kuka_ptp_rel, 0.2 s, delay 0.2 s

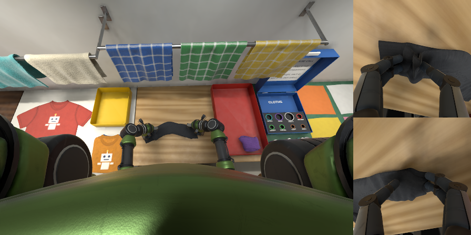R joints -3 -20 97 47 -61 99, 354 -121 26, 5 11 -99, -41 -90 -12, 53, tips 0 -35 146, 12 35 146, -12 34 146. L joints 9 -24 99 48 -65 94, 331 170 24, 5 -10 -99, 50 -86 11, 34, tips 0 24 145, 12 -27 146, -12 -27 146. Torso joints 756. Base. Head 0 69. Camera 87 0 956, 36 0 -93, 0 -100 0

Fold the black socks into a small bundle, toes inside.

R: PTP_REL {A1 -2.67, A2 0.78, A3 0.47, A4 -2.24, A5 -1.57, A6 1.39}
R: GRIP(52.8)
L: PTP_REL {A1 -1.51, A2 0.44, A3 -0.10, A4 -1.26, A5 0.43, A6 1.96}
L: GRIP(0.5)
L: SET_thumb({thumb_x 0.0, thumb_y -4.8, thumb_z -1.4})
L: SET_index({index_x 0.0, index_y 4.6, index_z -1.1})
L: SET_middle({middle_x 0.0, middle_y 4.7, middle_z -1.1})
